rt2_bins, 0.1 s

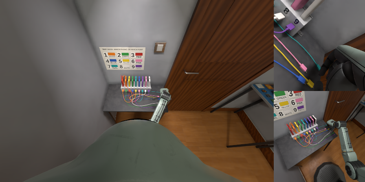R 616 -266 815, 4 -26 -96, 99 -10 7, 6, tips 23 39 128, 24 75 130, 8 52 89, -13 48 79. Base. Camera 102 1 1644, 58 1 -82, 2 -100 0

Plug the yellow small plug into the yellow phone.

0 128 128 127 132 128 128 242 128 128 128 128 128 128 128 128 128 128 128 128 128 128 128
